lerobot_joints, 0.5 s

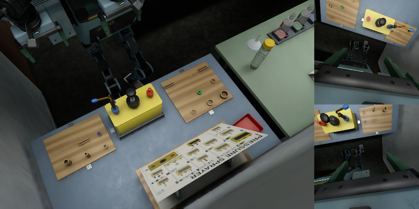R joints 36 132 30 116 145 -99 39, 298 -314 508, 0 0 -100, 0 -100 0, 110. L joints 151 -3 -68 74 -60 115 -90, 362 -62 534, 0 0 -100, 0 -100 0, 110. Torso joints 396. Base. Camera 897 -274 1141, -34 22 -92, 55 84 0
{"right_j1.pos": 36.5, "right_j2.pos": 131.6, "right_j3.pos": 30.2, "right_j4.pos": 115.9, "right_j5.pos": 145.3, "right_j6.pos": -99.4, "right_j7.pos": 39.5, "right_grip.pos": 100, "left_j1.pos": 150.8, "left_j2.pos": -2.6, "left_j3.pos": -68.0, "left_j4.pos": 74.5, "left_j5.pos": -60.2, "left_j6.pos": 115.3, "left_j7.pos": -89.5, "left_grip.pos": 100, "t1.pos": 395.9, "forward.pos": 0.0, "left.pos": 0.0, "turn_left.pos": 0.0}

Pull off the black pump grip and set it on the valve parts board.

{"right_j1.pos": 36.4, "right_j2.pos": 131.7, "right_j3.pos": 30.2, "right_j4.pos": 115.9, "right_j5.pos": 145.3, "right_j6.pos": -99.5, "right_j7.pos": 39.5, "right_grip.pos": 100, "left_j1.pos": 150.8, "left_j2.pos": -2.5, "left_j3.pos": -68.0, "left_j4.pos": 74.6, "left_j5.pos": -60.2, "left_j6.pos": 115.2, "left_j7.pos": -89.5, "left_grip.pos": 100, "t1.pos": 395.9, "forward.pos": 18.1, "left.pos": 0.0, "turn_left.pos": -3.8}
